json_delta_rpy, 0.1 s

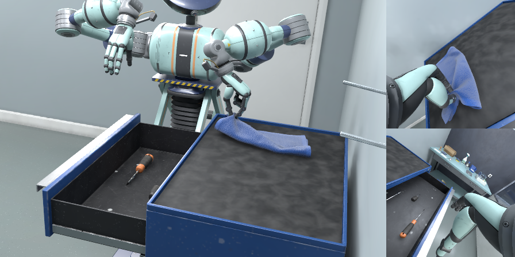R 517 -89 342, 0 0 -100, 100 0 0, 96, tips 15 -12 123, 21 106 124, 4 106 125, -13 107 122. L 504 300 230, 0 -10 -100, 0 -100 10, 0, tips 16 -39 123, 16 -56 124, 7 -45 63, -10 -43 56. Camera 1979 574 779, -89 -25 -38, -29 96 6

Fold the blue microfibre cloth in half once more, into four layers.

{"left": {"position": {"x": 7.9, "y": -2.0, "z": -4.0}, "rotation": {"roll": -0.4, "pitch": -0.2, "yaw": 1.5}}}
